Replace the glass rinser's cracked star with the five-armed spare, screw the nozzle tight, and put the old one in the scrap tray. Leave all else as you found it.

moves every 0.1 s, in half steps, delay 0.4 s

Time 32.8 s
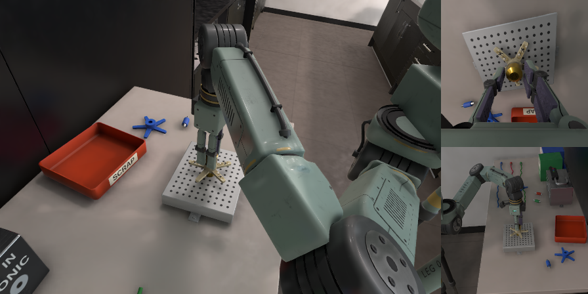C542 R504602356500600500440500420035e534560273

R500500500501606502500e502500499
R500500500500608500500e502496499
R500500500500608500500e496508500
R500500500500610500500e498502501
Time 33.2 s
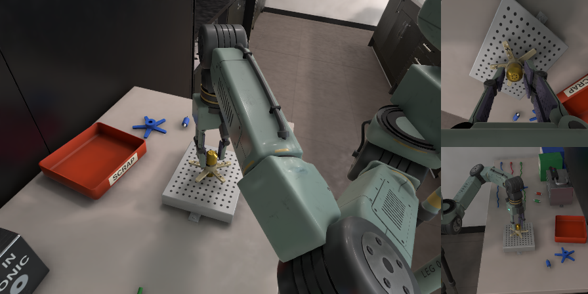C542 R504602356500600500401500489035e534560273

R500502500500610500500e498504501
R500500500499608503500e502498499
R500500500501608502500e503496498
R500500500500608500500e500500500
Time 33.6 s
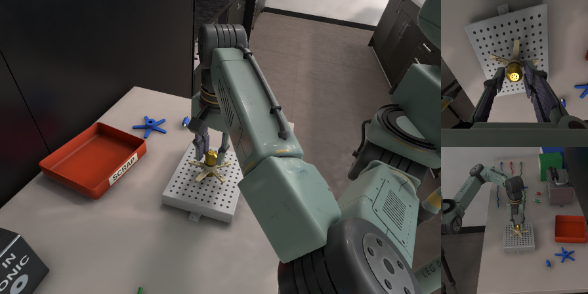C542 R504602356500600500424500565035e534561273

R500500500500608500500e501496502
R500500500500608500500e497506499
R501500497500608500500e500502500
R500502500500608500500e494512501
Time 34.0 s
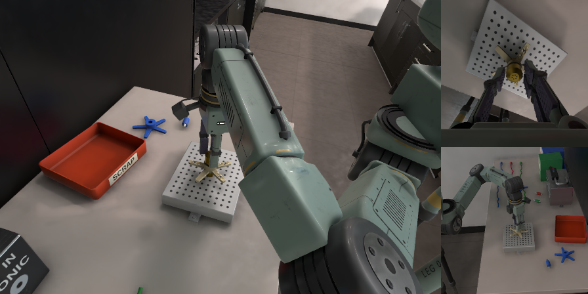C542 R504602356500600500495500600035e534561273

R500500500501598502500e486528503
R498500501501562502500
R500502500500524500500
hold
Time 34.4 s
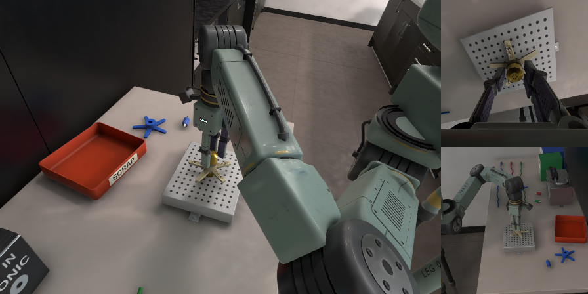C542 R504602356500600500569500573035e533562273

R500500500
R500500500500498500465
R500500500500490500500
R500500500500478500500
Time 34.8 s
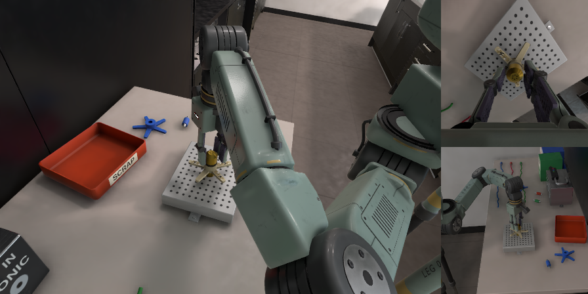C542 R504602356500600500586500551035e532566273

R500500500500444500500e515468498
R500498500500410500500
R500498500500394500500e527446499
R500498500500394500500e529444502
R500498500500392500500e518464504
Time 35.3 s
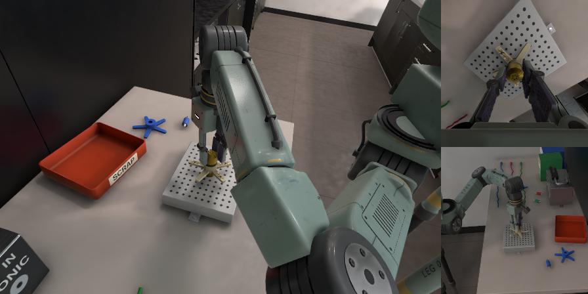C542 R504602356500600500579500561028e533563273

R500498500500392500500e510482501
R500500500502394499500e500500500
R500500500502394499500e500500500
R500498500500394500500e502498499
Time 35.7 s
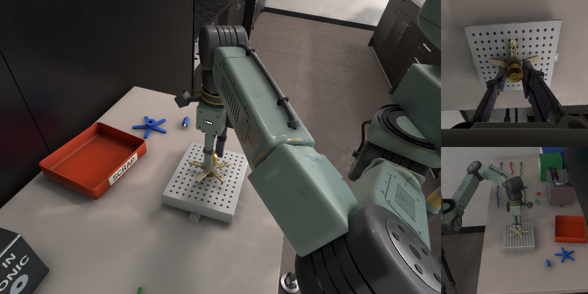C542 R504602356499600500513500599028e538553273

R500498500499392498500e498502501
R500498500500392500500e501496502
R500500500500394500500e498500501
R500498500500392500500e500498500
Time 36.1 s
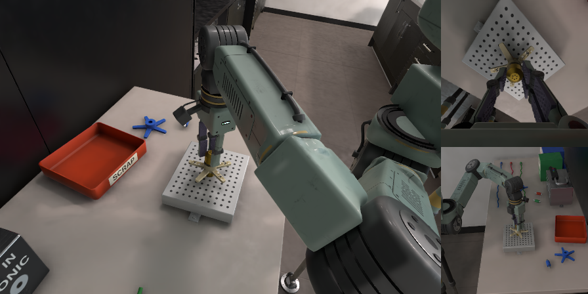C542 R504602356500600500438500578028e539552273

R500498500500394500500e501498502
R500498500500392500500e500500500
R500500500500390500500e503496501
R500500500500394500500e500500500
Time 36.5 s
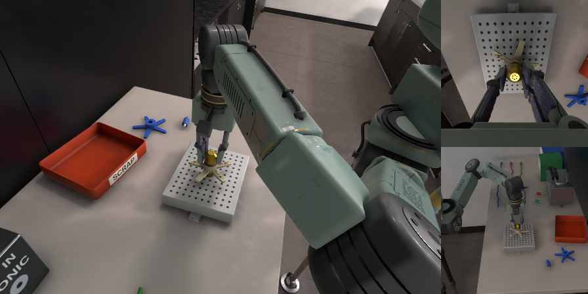C542 R504602356500600500400500509028e539552273

R500498500500394500500e495510498
R500498500502392499500e498502501
R500500500502394499500e500502500
R500500500500392500500e500500500
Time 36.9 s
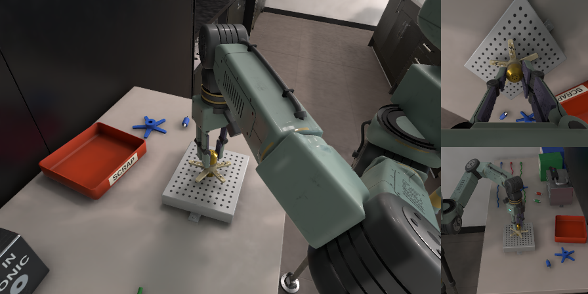C542 R504602356500600500425500434028e539551273

R500498500500392500500e500500500
R500498500499392498500e498500501
R500498500500390500500e503494501
R500498500500390500500e502498499
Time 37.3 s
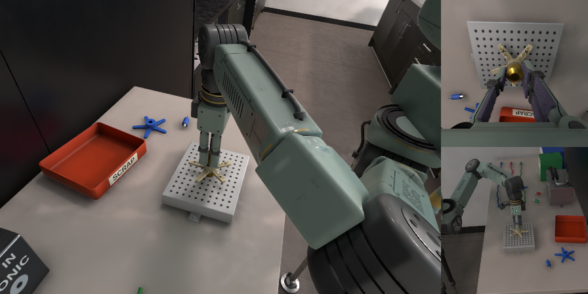C542 R504602356500600500495500400028e538552273

R500496500500392500500
R500496500502390499500e504494500
R500496500500398500500
R500498500500436500500
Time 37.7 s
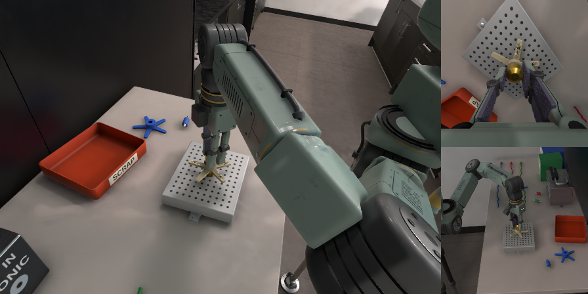C542 R504602356500600500569500428028e539552274

R500498500500478500500
hold
hold
R500494500
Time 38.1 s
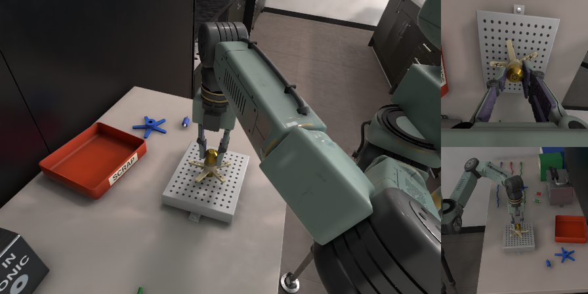C542 R504601356500600500600500496028e541548274

R500484500
R500474500
R502470496
R510470478500498500500
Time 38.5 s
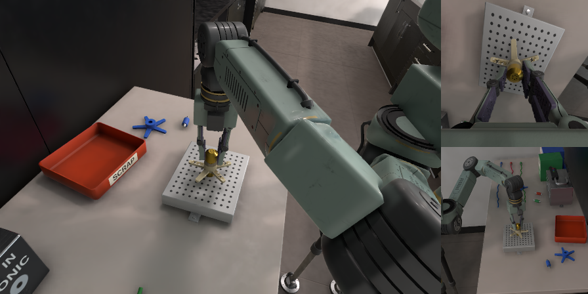C542 R504601356500600500600500500028e541548274

R518474455500494500500
R528486431500492500500
R534504421499494498500
R530532428499494498500
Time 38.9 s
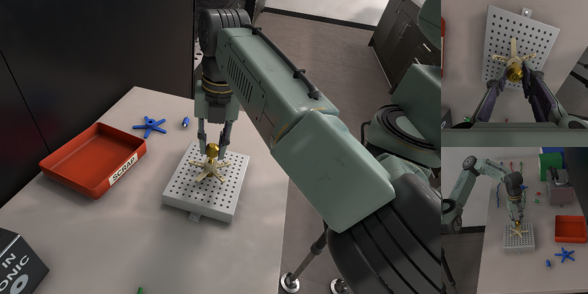C542 R505595354500600500600500500028e543546273

R522556449500492500500
R511566475499494498500
R504564491497494499500
R500552500
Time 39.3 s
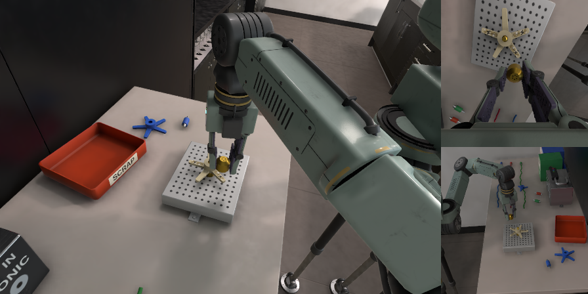C542 R511596339500600500600500505028e556552262

R500538500
R500524500
R500516500
R498508501
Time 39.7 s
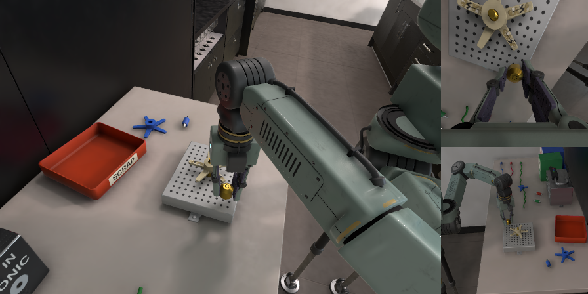C542 R513609336500600499600500510028e559558259

R500502500
hold
hold
R500500500502500499512
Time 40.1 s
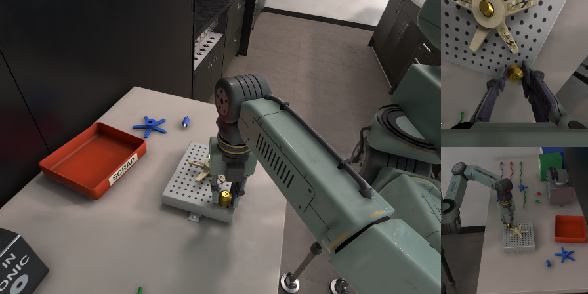C542 R513614336500600499600500510028e558559259

hold
R500498500500500500500
hold
hold
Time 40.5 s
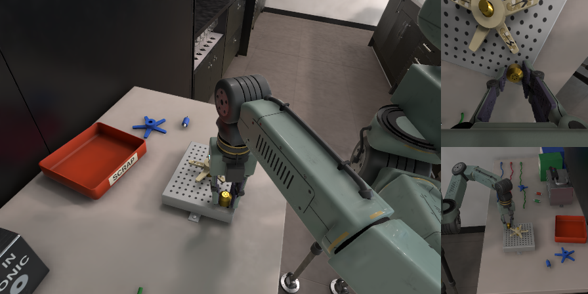C542 R513614336500600500600500510029e558560258

hold
R500486500
R500472500
R500458500
R499454503500502500500
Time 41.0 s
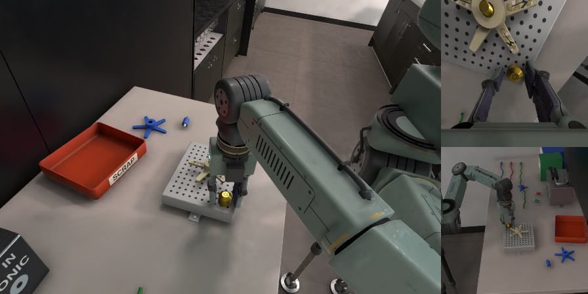C542 R513613336500600500600500510040e558560258

R494450513500512500500
R489452525500524500500
R482468545500530500500e452480532
R474490560500530500500e438484540
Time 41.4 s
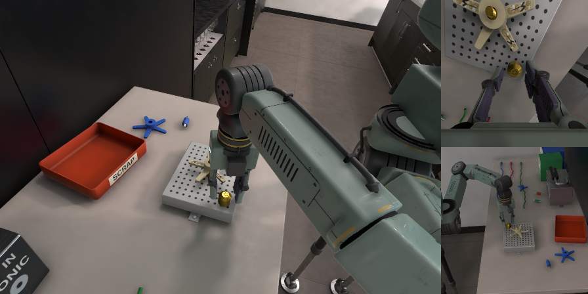C542 R513607336500600500600500509040e559557259

R473500566500530500500e433492545
R474504563500530500500e436498545
R479516549500526500500e452506532
R486528531501520502500
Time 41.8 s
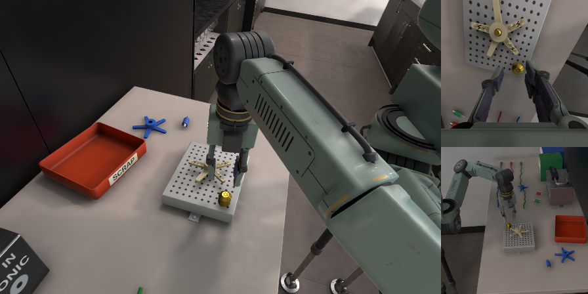C542 R510598343500600500600500492040e549553266

R494532515501512502500
R500528504
R500522500
R499514498
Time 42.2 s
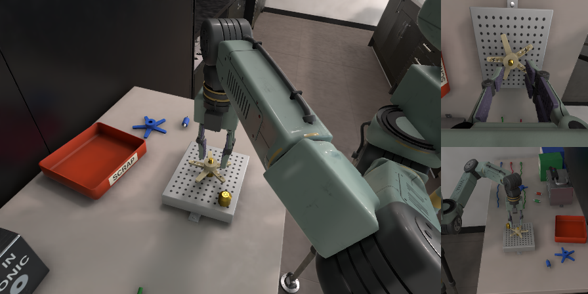C542 R504601355500600499596499472040e538554273

hold
hold
R500500500500500500460
hold
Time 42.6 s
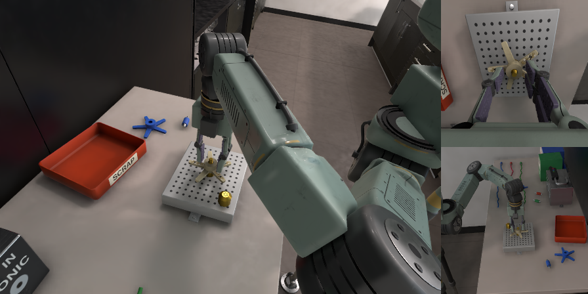C542 R504606356500600500595500468040e537556273

hold
hold
hold
hold
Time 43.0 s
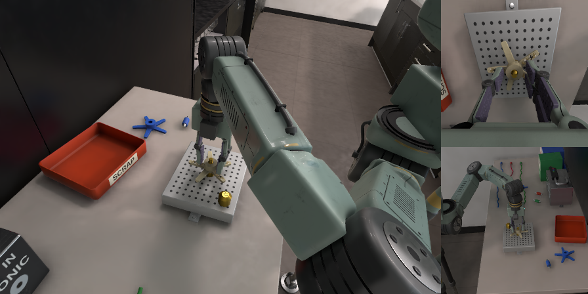C542 R504607356500600500595500468036e537556273

hold
hold
R500492500
R500484500
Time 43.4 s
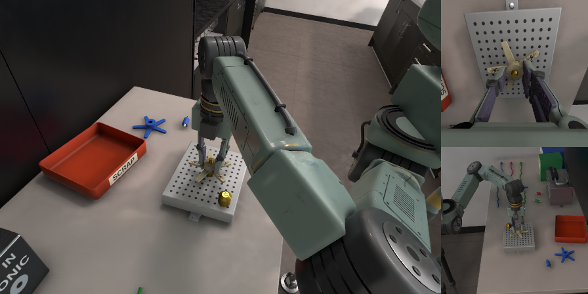C542 R504607356500600500595500468029e537556273

R500474500
R500464500
R501456502
R497450502
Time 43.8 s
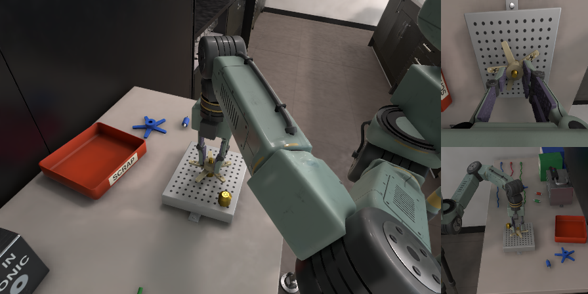C542 R504606356500600500595500468029e537556273

R472452504
R443464509
R417484515e464490539
R401502517e457498543
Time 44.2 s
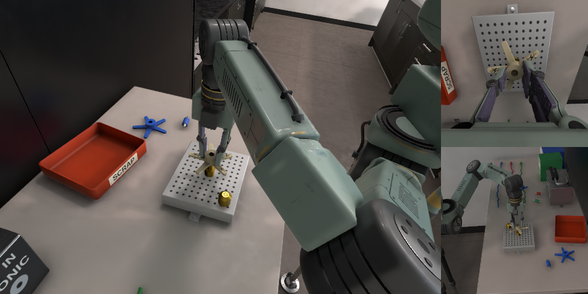C542 R504597356500600500595500468029e538552274

R394510516e453508547
R395512518e454512549
R395512518e454512553
R393514517e453512559
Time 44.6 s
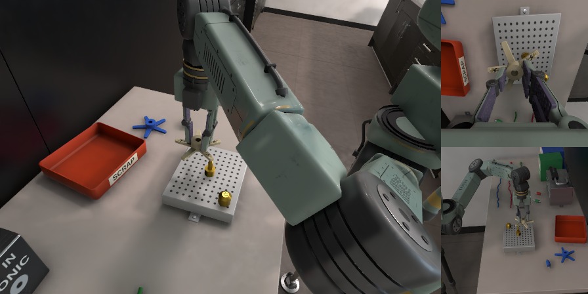C542 R490591358501600500595499468029e530550282

R393514517e455516562
R393514517e455514571
R395514518e458516577
R404514518e464516578
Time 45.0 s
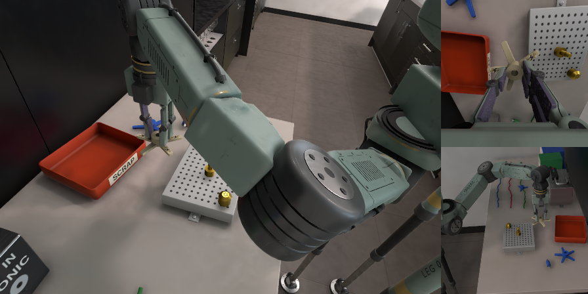C542 R468593362501600500595499468029e520553294

R418524514e470520568
R434534510e477522552
R460538507e485520529
R483536503
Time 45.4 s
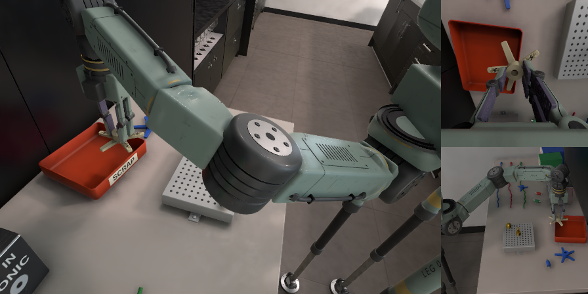C542 R445596365501600500595499468029e510556311

R493522499
R497508499
hold
hold
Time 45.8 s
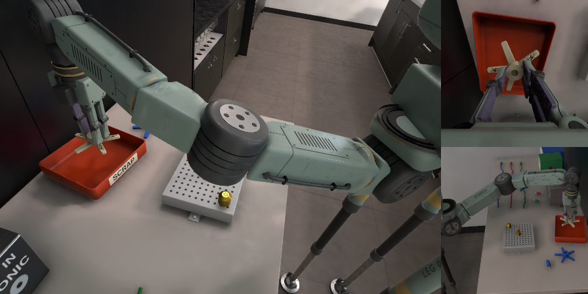C542 R433603367500600500595500468029e507561318

R500526500
R500552500
R500560500
R500550500
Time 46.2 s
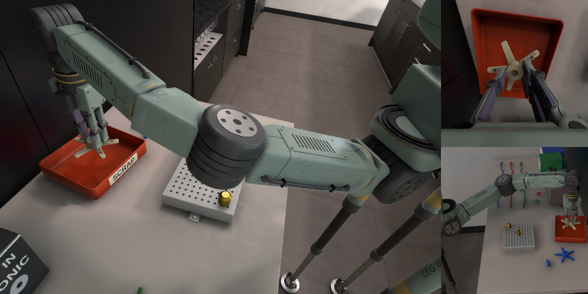C542 R433604367500600500595500468029e507561318

R500536500e497512495
R500522500
hold
R500502500
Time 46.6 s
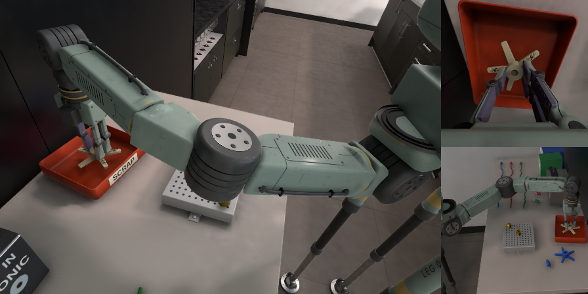C542 R433616367500600500595500468029e506567316

hold
hold
R500502500500500500513
R500500500
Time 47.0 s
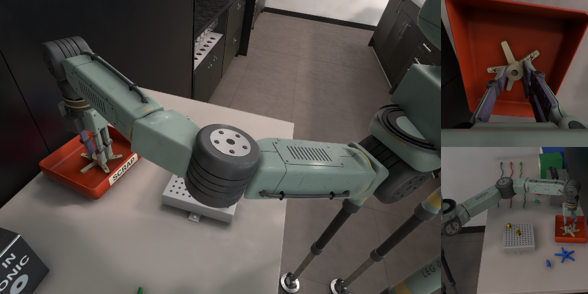C542 R433618367500600500595500468029e506568315

hold
hold
hold
hold
hold
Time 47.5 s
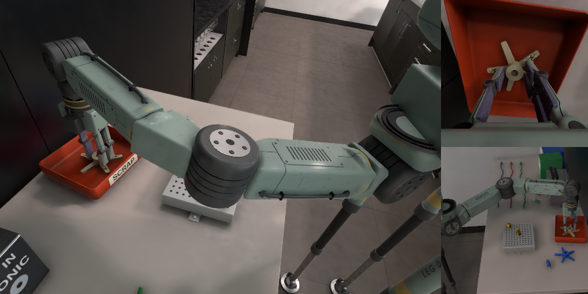C542 R433618367500600500595500468042e506568315

hold
R500484500
R500466500
R501444502
R504430507
R518426527e506462522
R536438551e507462521
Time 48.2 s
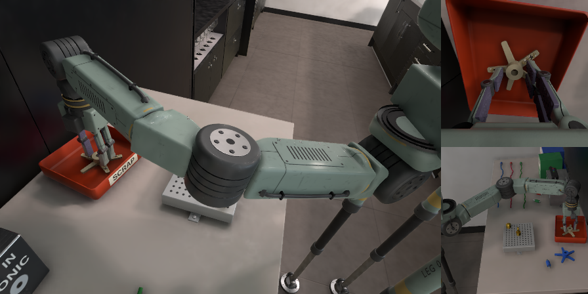C542 R433616367500600500595500468042e506566316

R550462573e503474521
R556488583e498486524
R557500588e498494524
R558502587e496496530
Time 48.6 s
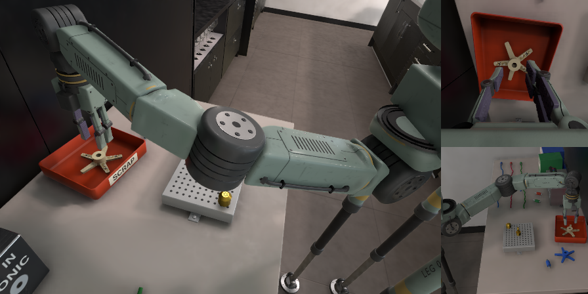C542 R436601371500600500595500468042e507559320

R557506585e495498532
R554514580e495502532
R541530560e494510522
R525546536e492520509
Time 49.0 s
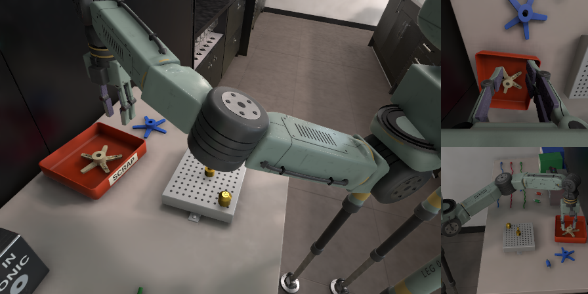C542 R447598389499600500595501468042e507557325

R510546517e493520499
R503538505e495518496
R500522500e499510494
hold
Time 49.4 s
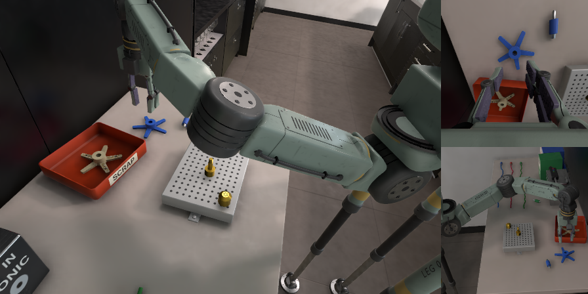C542 R458603404499600499595501468042e506559330

R500500500
hold
R500502500
R498516504
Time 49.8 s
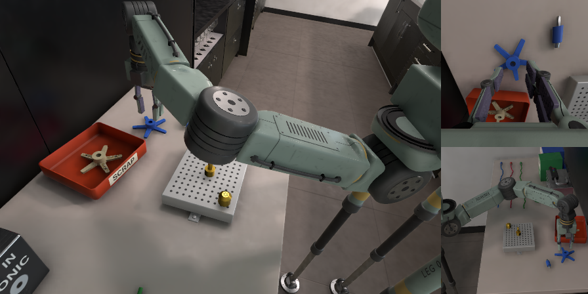C542 R458610406499600500595500468042e505561329

R497532506
R497540506
R499536503
R500528500
R500516500
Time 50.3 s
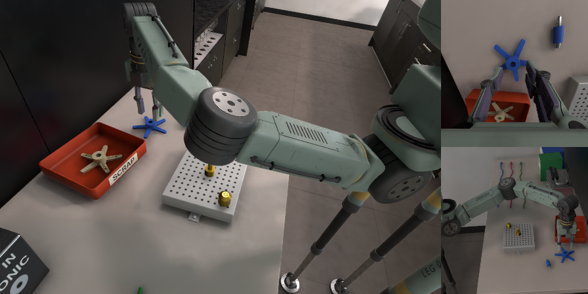C542 R458612406500600500595500468042e504563330

R500506500
hold
hold
R500500500502500499460
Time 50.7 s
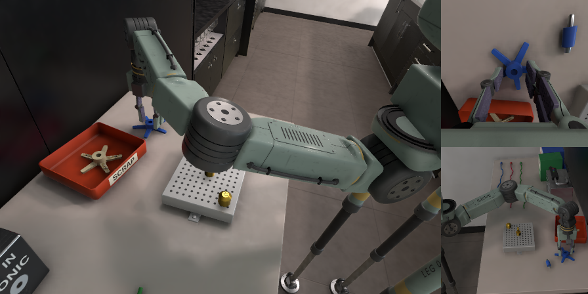C542 R458619407500600500595500468042e503566329

R500500500502500499460
R500502500500500500460
hold
hold
hold
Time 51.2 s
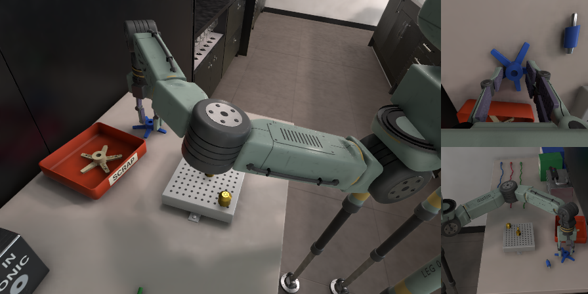C542 R458620407500600500595500468038e503566329

hold
hold
hold
hold
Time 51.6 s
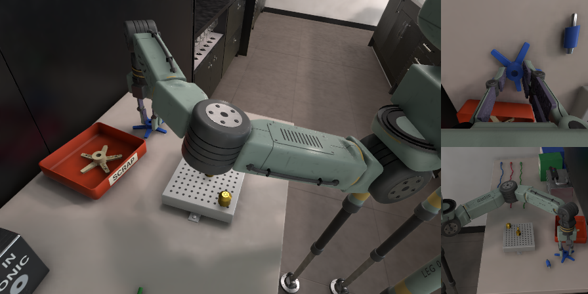C542 R458620407500600500595500468029e503566329

R500490500
R500474500
R501450497e506472506
R506432494e509462504
R516418484e513456490
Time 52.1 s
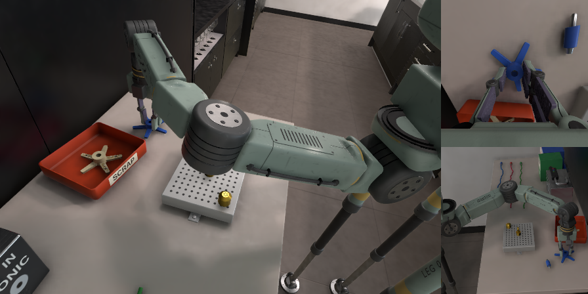C542 R458619407500600500595500468029e504566329

R528414468e516456472
R543428450e522460449
R558448435499502498500e526468428
R566472426e530480414
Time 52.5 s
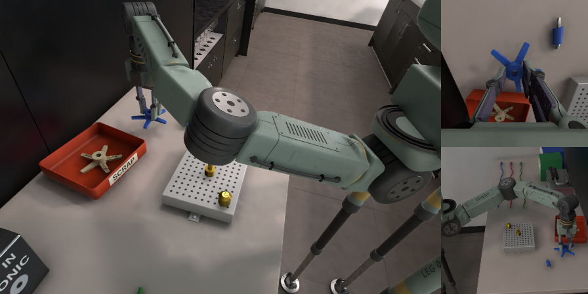C542 R460605405500600500595500468029e506559329

R570488421e533490408
R571500418e537498408
R569502419e542498412
R570502421499502498500
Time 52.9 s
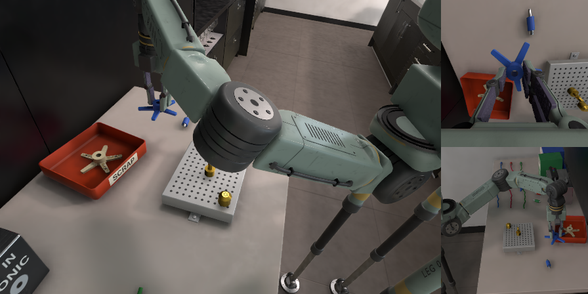C542 R471593393499600500595501468029e511552314

R569500424
R566502426
R560502431500502496500
R553506440
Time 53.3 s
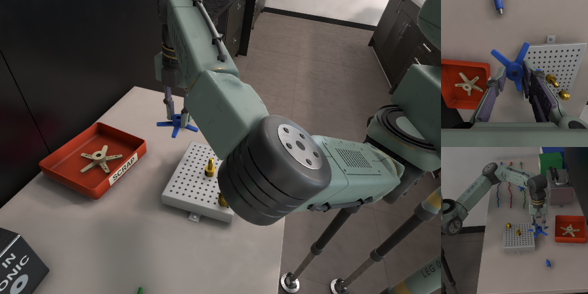C542 R487593375499600500594501467029e521551293

R542510453
R529516470
R516518484
R506514494
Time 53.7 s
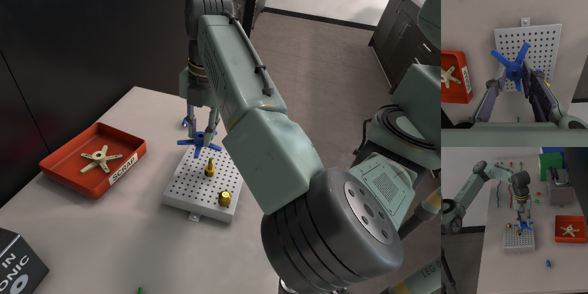C542 R500594360500600500594500466029e531554279

hold
R500500500
hold
hold
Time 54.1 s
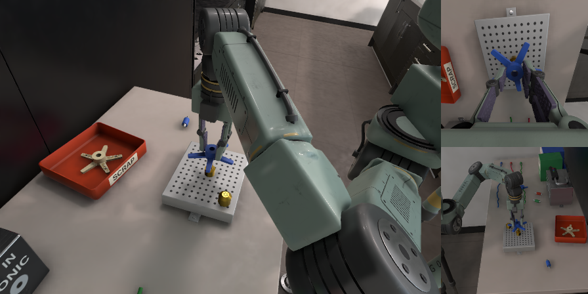C542 R504597356500600500594500466029e535557274

R500504500
R497508499
R497512499
R500516500e504500495
R503520501e504502495
R502524499
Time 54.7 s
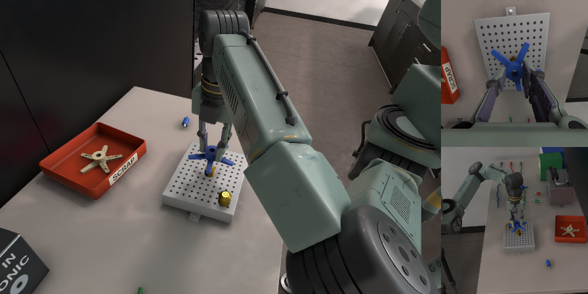C542 R504597356500600500594500466029e535557274

R500526500
R500528500
R500522500
R500514500
